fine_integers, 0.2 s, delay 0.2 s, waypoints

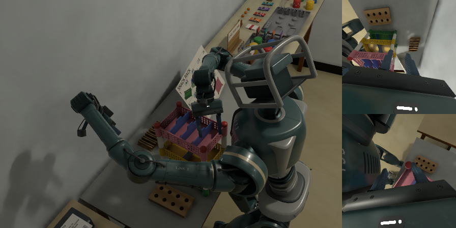R 215 85 403, -33 41 -85, 78 62 0, 63. L 548 245 418, -12 -35 -93, 95 -32 0, 34. Base. Camera -150 789 1291, 43 -57 -70, -85 -52 -10
21466,8533,40273,-11411,-23593,-3219,6293,54767,24547,41848,23490,16778,-4523,3379,0,0,0

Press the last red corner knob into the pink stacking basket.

19290,4634,43656,-11389,-23611,-3192,6980,54784,24528,41886,23514,16713,-4575,3379,-7,-2,1
